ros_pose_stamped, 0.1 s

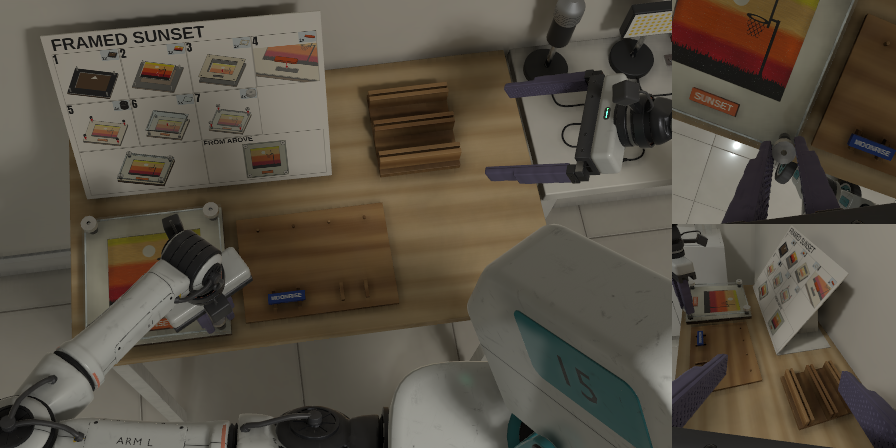R 531 -1 1066, 19 82 -54, 98 -22 0, 128. L 298 413 860, 0 0 -100, 64 -77 0, 25. Base. Camera -64 210 2131, 38 2 -92, 5 -100 0
right_pose: {position: {x: 0.5308, y: -0.0011, z: 1.0659}, orientation: {x: -0.686, y: -0.549, z: -0.373, w: 0.297}}
right_gripper: {position: 0.1276}
left_pose: {position: {x: 0.2976, y: 0.4126, z: 0.8599}, orientation: {x: -0.941, y: -0.338, z: 0.000, w: 0.001}}
left_gripper: {position: 0.0250}
base: {forward: 0.0000, left: 0.0000, turn_left: 0.000}

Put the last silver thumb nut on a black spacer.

right_pose: {position: {x: 0.5306, y: -0.0013, z: 1.0660}, orientation: {x: -0.686, y: -0.549, z: -0.374, w: 0.298}}
left_pose: {position: {x: 0.2981, y: 0.4126, z: 0.8564}, orientation: {x: -0.941, y: -0.338, z: 0.000, w: 0.001}}
left_gripper: {position: 0.0192}
